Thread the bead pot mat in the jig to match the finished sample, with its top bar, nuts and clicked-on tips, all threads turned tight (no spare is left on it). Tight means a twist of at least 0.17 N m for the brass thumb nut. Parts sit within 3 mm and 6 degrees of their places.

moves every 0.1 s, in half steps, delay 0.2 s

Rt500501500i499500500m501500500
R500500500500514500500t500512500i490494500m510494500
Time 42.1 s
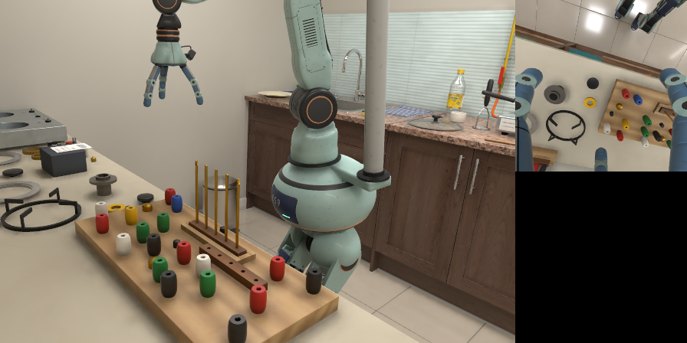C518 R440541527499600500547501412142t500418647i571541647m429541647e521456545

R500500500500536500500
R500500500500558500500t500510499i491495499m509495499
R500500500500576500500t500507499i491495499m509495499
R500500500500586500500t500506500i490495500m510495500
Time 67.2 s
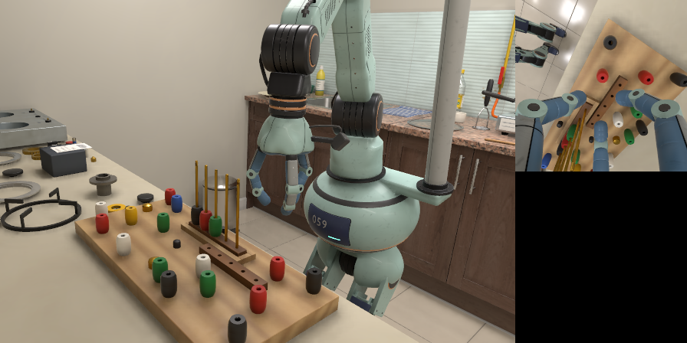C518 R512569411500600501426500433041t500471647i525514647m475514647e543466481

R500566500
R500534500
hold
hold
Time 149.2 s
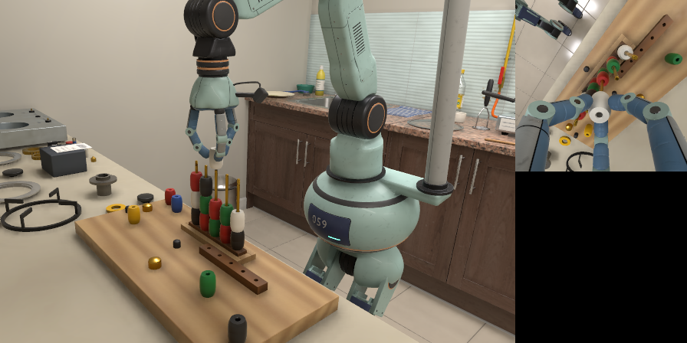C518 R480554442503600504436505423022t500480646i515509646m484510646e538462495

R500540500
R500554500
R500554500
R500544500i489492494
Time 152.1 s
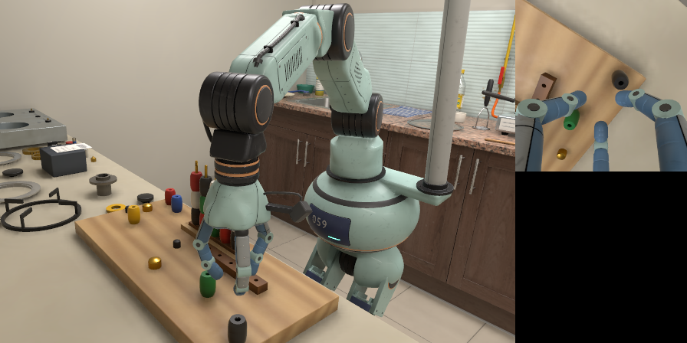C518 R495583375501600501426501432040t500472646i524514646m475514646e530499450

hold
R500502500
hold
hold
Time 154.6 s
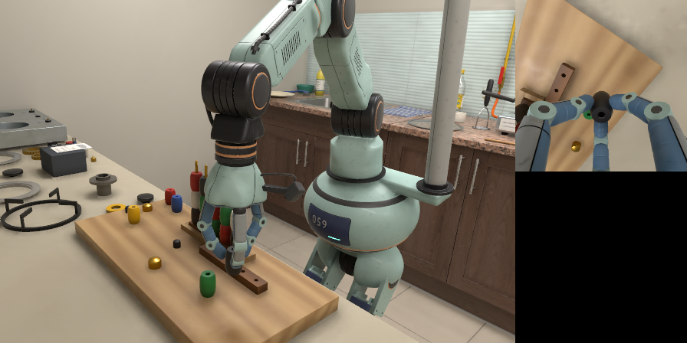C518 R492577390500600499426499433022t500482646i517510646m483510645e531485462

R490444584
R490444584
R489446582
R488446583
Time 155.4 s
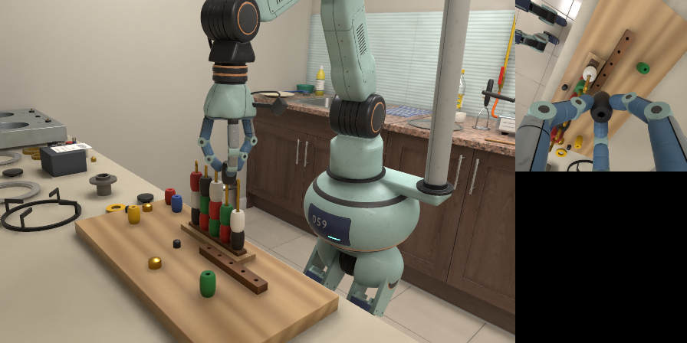C518 R487554427500600499426499433022t500482646i517510646m483510645e539463490

R496510515
hold
R500500500
hold
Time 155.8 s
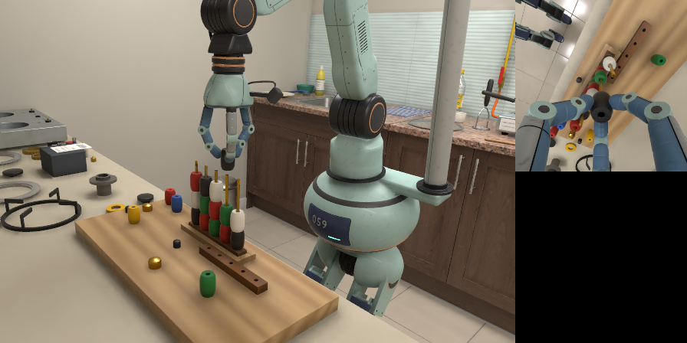C518 R486552436500600500426500433022t500482646i517510646m483510645e542461495

R500502500i488492494m512494495
R498508499500500497500
R497516500
R497520500500502497500
R500524500
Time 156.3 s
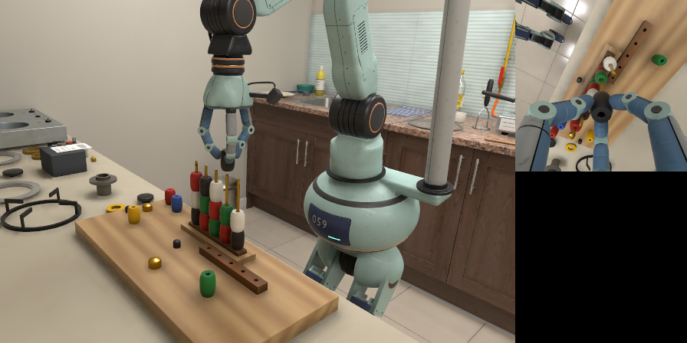C518 R486553436501600500426501433022t500482646i517510646m483510646e541461495

R500534500500500500500
R502544501
R500540500
R500532500
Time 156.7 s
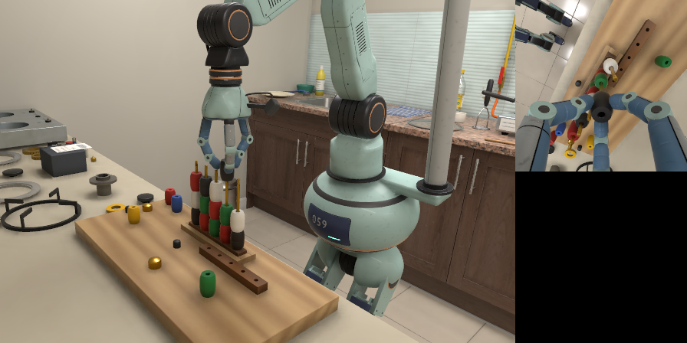C518 R486559436502600500426502433022t500482646i517510646m483510646e539462493

R500518500
hold
hold
R500498500t500507497i491494495m509495496
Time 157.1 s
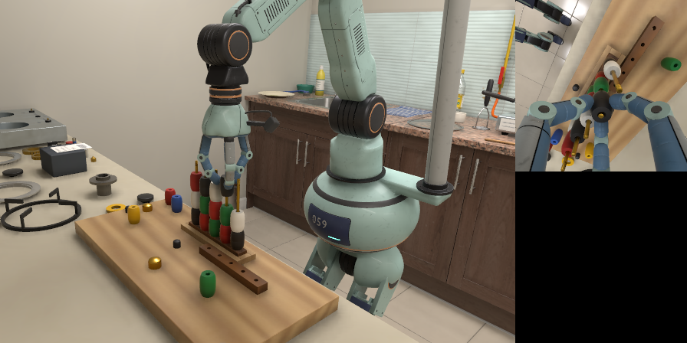C518 R486566436502600500426502433022t500482646i517510646m483510646e537464491

R500490500t500502499i497498499m503498499
R500464500t500499500i501501500m499501500
R495444506t500497500i503502500m497502500
R474452535500502500500t500495500i504502500m496502500
R453472567500506500500t500492500i506504500m493504500
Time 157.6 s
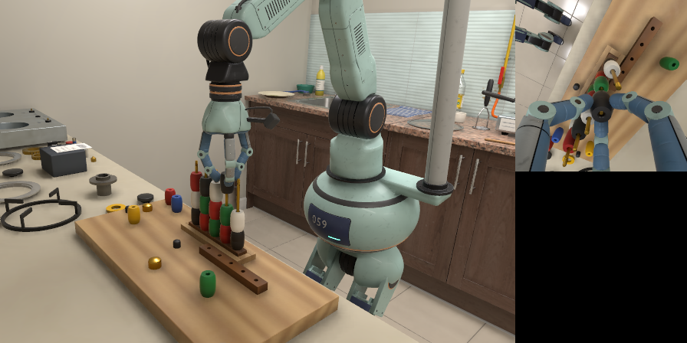C518 R486562436502600500426502433024t500480646i518510646m483510646e538463493

R442490579500508500500i505503500m495503500
R442500582502508501500i503502500
R441506583502508501500
R441506583500506503500
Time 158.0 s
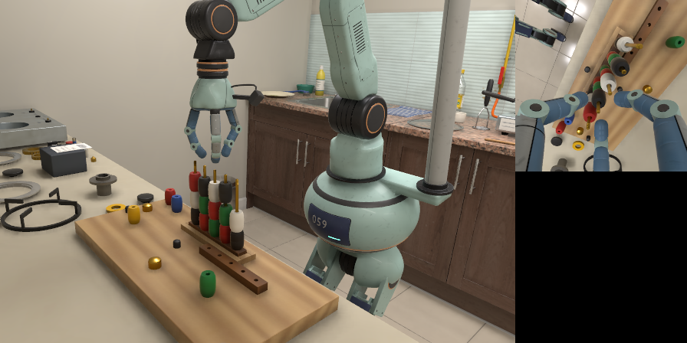C518 R477555448502600499423501436038t500473646i524514646m477514646e539461498

R440508585500506503500
R441506583502508501500
R442506582502508501500
R442510582502508501500
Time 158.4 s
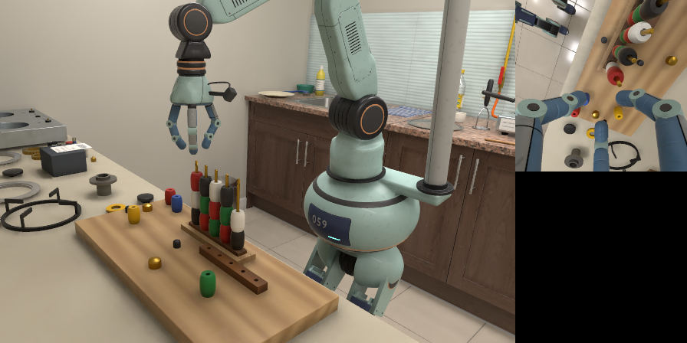C518 R464557466501600499420500440041t500472646i525514646m476514646e535461502

R442520582502508501500
R446534572503508502500
R460560555
R474584538500502503500
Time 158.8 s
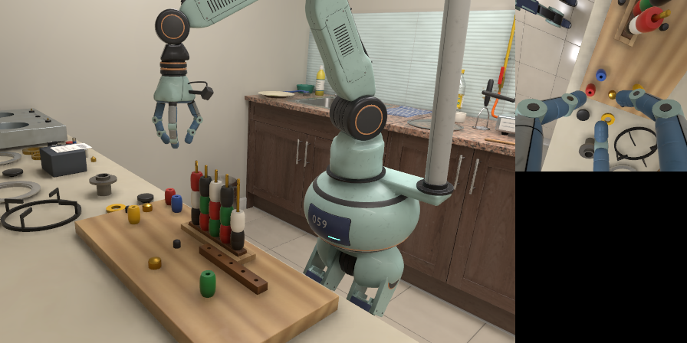C518 R451559484501600499417501445041t500472646i525514646m476514646e527464505

R489594519
R498596506
R501580498
R501562498
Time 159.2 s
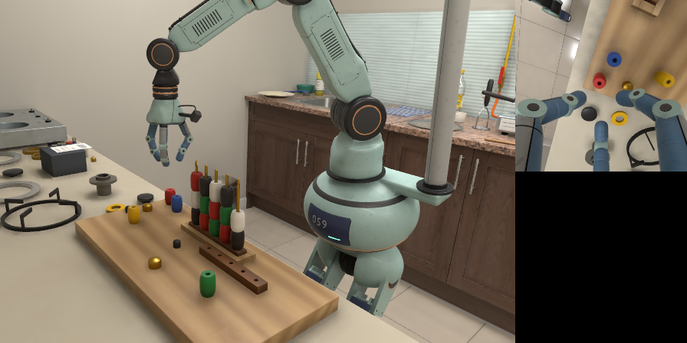C518 R444576493500600500415500447041t500472646i525514646m476514646e517470506

R502532501
R502510501
hold
hold
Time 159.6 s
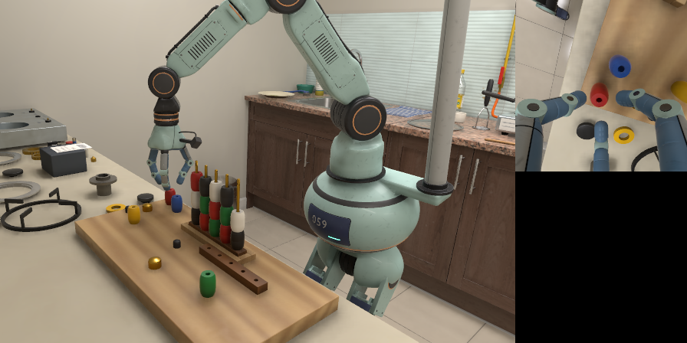C518 R444589493500600500415500447041t500472646i525514646m476514646e512474505

R500518500t500504500i496498500m503498500
R502536501
R503536502i496498500
R502522501t500504500i496498500m503498500
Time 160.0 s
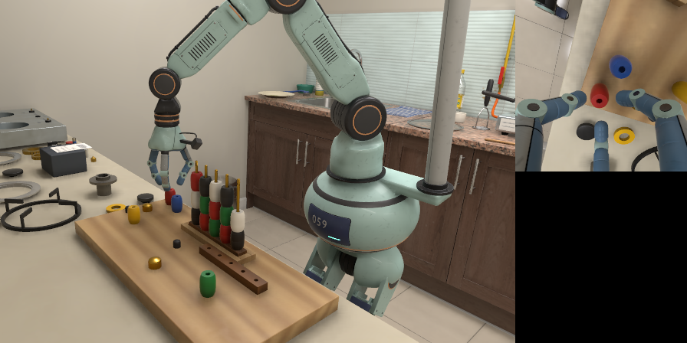C518 R444591493500600500415500447039t500472646i524514646m476514646e511474504

R502512501i496498500m503498500
R500504500t500504500i496498500
Rt500504500i496498500m503498500
Ri496497500m503498500
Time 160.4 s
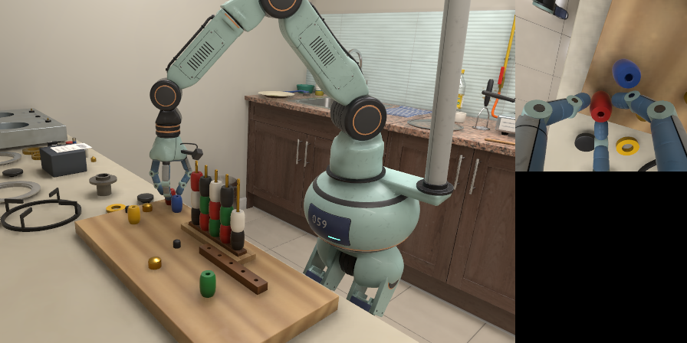C518 R445596493500600500415500447029t500478646i519511646m480512646e509476504

R500500500t500499500i501500500m503498500
R500498500t500503499i495497498m504498499
R500482500t500507497i490494495m508495496
R500462500t500510496i487493494m510494495
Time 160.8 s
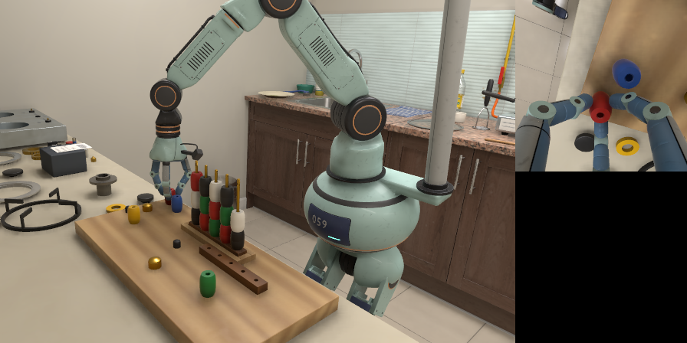C518 R445596493500600500415500447025t500480647i517510647m482511647e509476504

R502436497t500507497i491495495m508495495
R503414492m508496496
R509404484
R514404478t500508497i491495496m510495496
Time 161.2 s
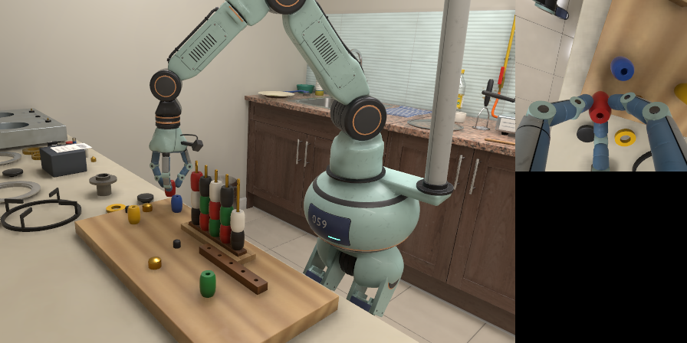C518 R445588493500600500415499447022t500481646i516509646m482510646e513473505

R522410467i489494495m511494495
R529418457t500510496i488493494m512493494
R538428446501498498500
R545440436500494497500t500509496
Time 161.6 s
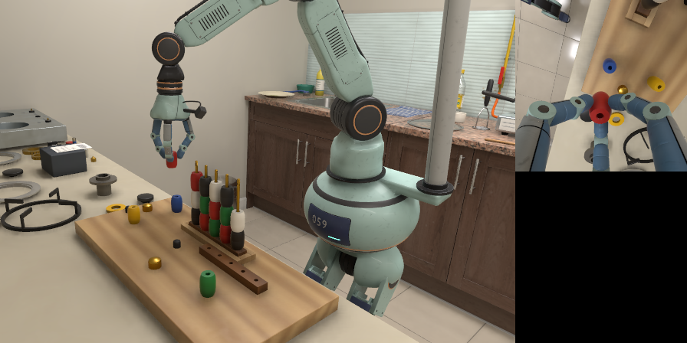C518 R448567488499600500415499447022t500481646i516509646m483510646e524466505

R551456428500492497500
R554466423500490500500
R557480420500490500500
R558490418498492499500
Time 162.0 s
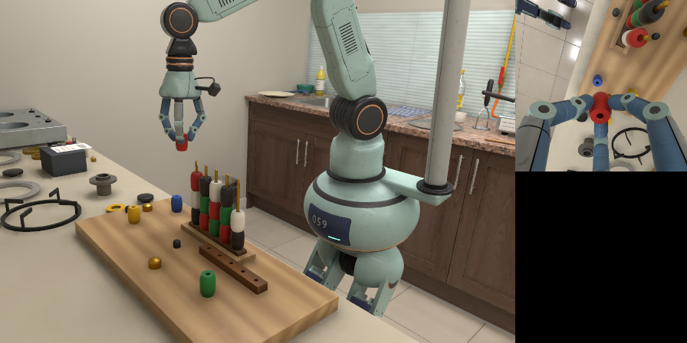C518 R458554475500600500417500444022t500481646i516509646m483510646e534462504

R558496418498494499500
R559498417498492499500
R559500417498490499500
R558500418498490499500
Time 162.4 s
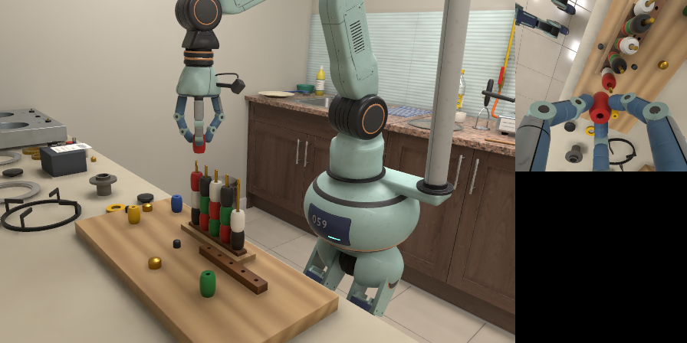C518 R471551458499600500421500439022t500481646i516509646m483510646e540460501

R558502418498492499500
R556504422
R547506433500498497500
R535506453
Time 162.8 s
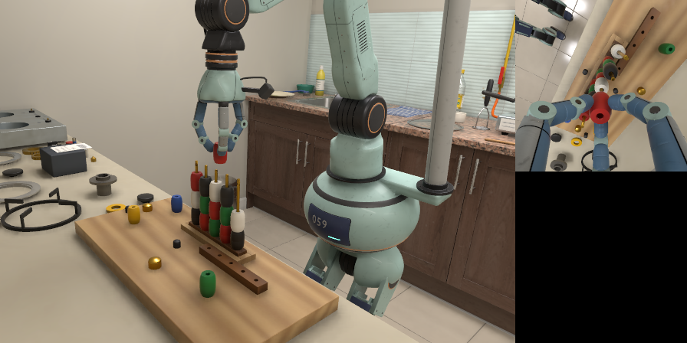C518 R484551440499600500425500434022t500481646i516509646m483510646e542460497

R517504477
R505502494
hold
hold
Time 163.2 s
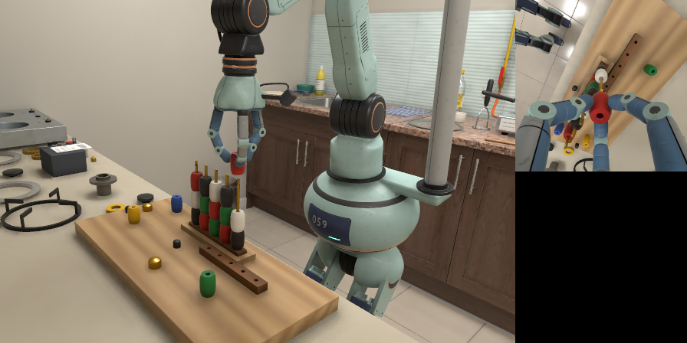C518 R492552429500600501426501433022t500481646i516509646m483510646e542462493

R500502500500494500500
R501504498502488501500
R501504498503488502500
R501504498502488501500
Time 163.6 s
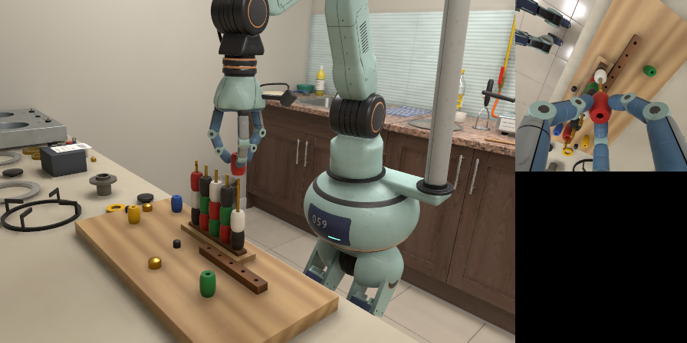C518 R492552429500600500427500432022t500481646i516509646m483510646e542462493

R503506500502488501500
R503506500502490501500
R501504498502494501500
R500504500
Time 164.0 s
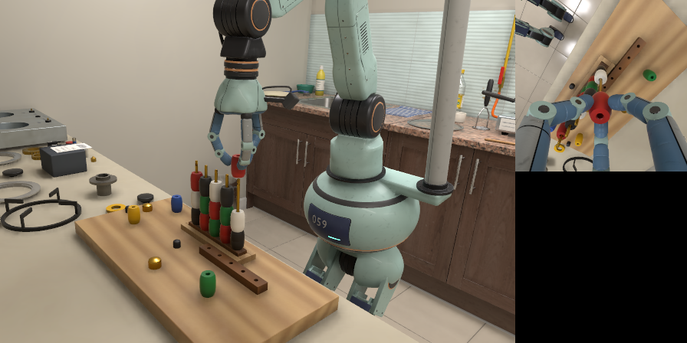C518 R492553429499600502434501425022t500481646i516509646m483510646e542462492

R500512500
R500524500
R500540500
R500554500
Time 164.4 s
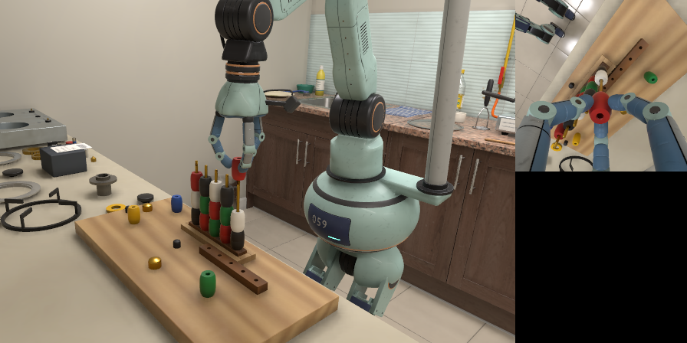C518 R492555429499600503436501423022t500481646i516509646m483510646e542462492

R500554500
R500544500
R500524500
hold
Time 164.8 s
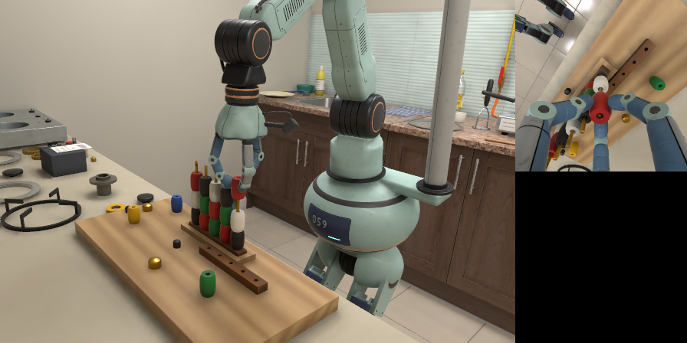C518 R492566429499600503436501423022t500481646i516509646m482510646e539464488

hold
hold
R500496500t500505498i494497497m506496497
R500490500t500499500i499500500m501500500
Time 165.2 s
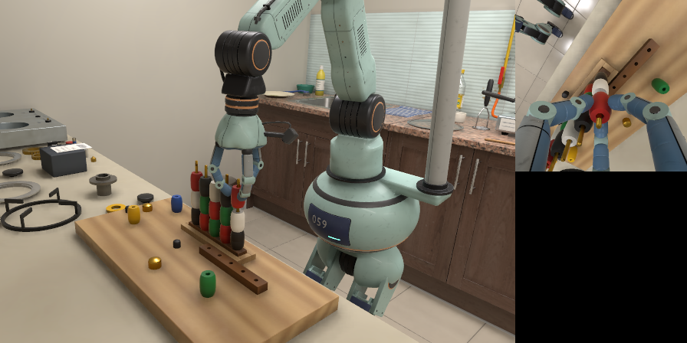C518 R492569429499600502436501423022t500481646i516509646m482510646e539465488

R500472493t500498500i502501500m498501500
R497454480500504500500t500496500i504502500m497502500
R492456450498512499500t500490500i510505500m492505500
R490478426497520498500
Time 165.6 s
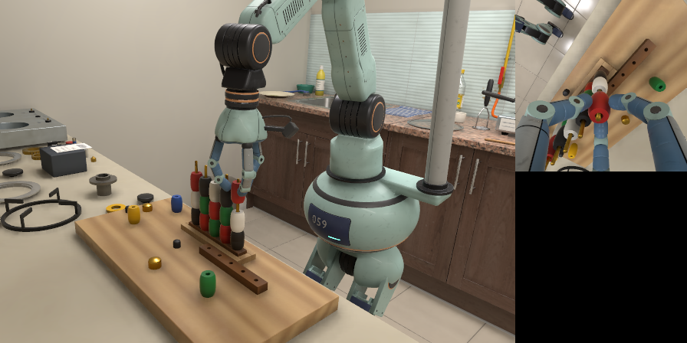C518 R492564428499600502435501424026t500479646i516510646m481511646e539464488

R491526431497518498500
R494566458497510498500i503502500
R499588482497504500500
R501596496
